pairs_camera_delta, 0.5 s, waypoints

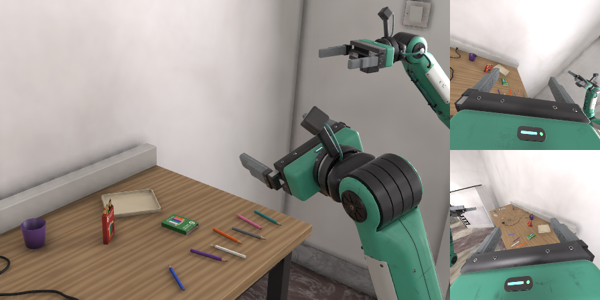R 267 -217 1250, -91 19 -36, -40 -36 84, 109. L 82 -13 786, -47 -29 83, 81 -51 28, 109. Camera 1448, 4 -92 -39

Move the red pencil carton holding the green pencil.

R: position x=-125 y=+120 z=-36 rotation rx=+2.4 ry=+7.0 rz=-4.8 grip=-29 | L: position x=-120 y=+10 z=+115 rotation rx=-22.7 ry=+13.0 rz=+9.9 grip=-77
